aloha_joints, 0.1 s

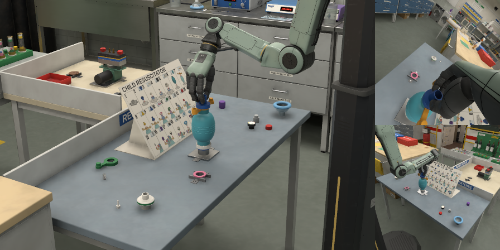R joints -9 5 101 39 -105 -83, 444 179 234, 0 0 -100, -22 98 0, 20, tips 20 37 148, 30 76 149, 8 76 149, -13 48 75. Torso joints 832. Base. Camera -1031 1616 994, 68 -62 -39, -68 -73 -2
[-0.151, 0.096, 1.756, 0.675, -1.836, -1.451, 0.17, 0.020, 0.037, 0.148, 0.030, 0.076, 0.149, 0.008, 0.076, 0.149, -0.013, 0.048, 0.075, 0.832, 0.000, 0.000, 0.000]

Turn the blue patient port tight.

[-0.143, 0.011, 1.856, 0.641, -1.693, -1.239, 0.04, 0.021, 0.048, 0.145, 0.030, 0.071, 0.147, 0.008, 0.070, 0.147, -0.013, 0.049, 0.073, 0.832, 0.000, 0.000, 0.000]
